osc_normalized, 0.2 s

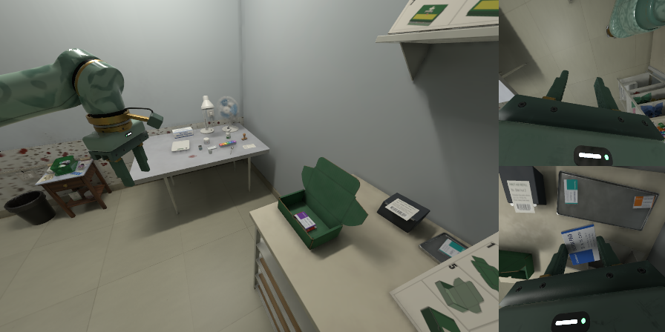R 423 -601 1126, 10 -10 -99, -65 -76 1, 54. L 445 322 1172, 0 1 -100, -100 1 0, 50. Base. Head 6 34. Camera 145 9 1418, 82 9 -56, 11 -99 0

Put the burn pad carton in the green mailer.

[0.185, 0.312, 0.113, -0.002, -0.014, 0.239, 0.10, 0.000, 0.000, 0.000, 0.000, 0.000, 0.000, 0.10, 0.000, 0.000, 0.000, 0.000, 0.000]
